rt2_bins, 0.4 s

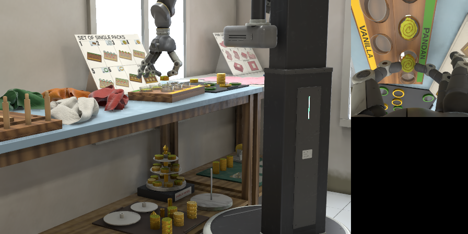R 425 296 86, -1 0 -100, 82 58 0, 29, tips 0 -31 158, 30 106 170, 0 22 160, -30 106 171. Base. Camera -1518 1248 277, 87 -45 -17, -46 -89 -1

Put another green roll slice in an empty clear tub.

0 128 128 116 127 126 128 232 128 128 128 128 128 128 128 128 128 128 128 128 128 128 128
